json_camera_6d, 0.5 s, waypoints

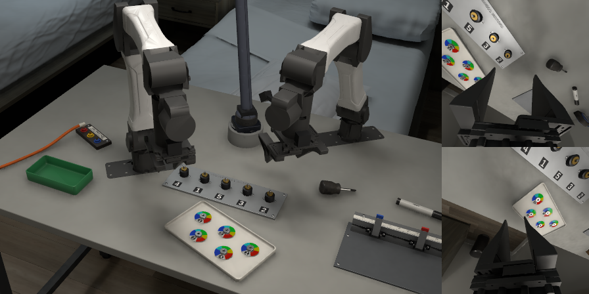R -120 41 1169, 0 84 54, 94 -17 28, 33. L 143 20 1251, -4 83 56, 95 -14 27, 75. Camera 861, 3 -82 -57
{"right": {"position": [-0.120, 0.041, 1.169], "rotation": [-0.327, -0.508, 0.797, 0.945, -0.175, 0.277], "gripper": 0.033}, "left": {"position": [0.143, 0.020, 1.251], "rotation": [-0.303, -0.540, 0.785, 0.952, -0.140, 0.272], "gripper": 0.075}}

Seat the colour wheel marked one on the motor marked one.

{"right": {"position": [-0.041, 0.103, 1.162], "rotation": [0.119, -0.549, 0.828, 0.993, 0.082, -0.088], "gripper": 0.030}, "left": {"position": [0.279, 0.032, 1.230], "rotation": [-0.634, -0.450, 0.629, 0.773, -0.329, 0.543], "gripper": 0.075}}
